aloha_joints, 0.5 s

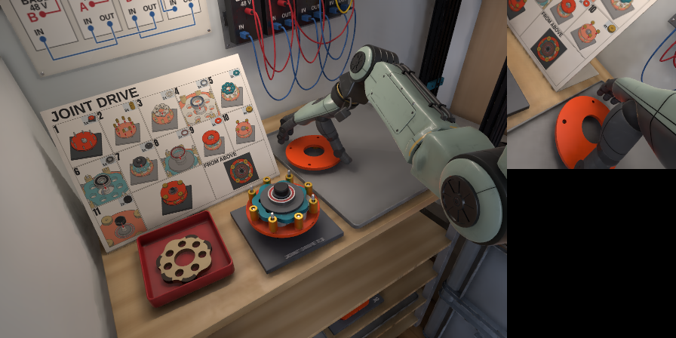R joints 22 23 76 26 -73 -45, 686 -133 26, 0 0 -100, 93 38 0, 115, tips 20 -36 133, 27 146 135, 6 147 136, -16 147 132. Torso joints 681. Base. Camera 155 265 504, 72 -31 -62, -48 -87 -11
[0.375, 0.404, 1.333, 0.447, -1.272, -0.792, 1.00, 0.020, -0.036, 0.133, 0.027, 0.146, 0.135, 0.006, 0.147, 0.136, -0.016, 0.147, 0.132, 0.681, 0.000, 0.000, 0.000]

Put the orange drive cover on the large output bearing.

[0.375, 0.402, 1.325, 0.449, -1.260, -0.797, 1.00, 0.019, -0.034, 0.135, 0.027, 0.144, 0.136, 0.006, 0.145, 0.137, -0.016, 0.145, 0.133, 0.681, 0.000, 0.000, 0.000]
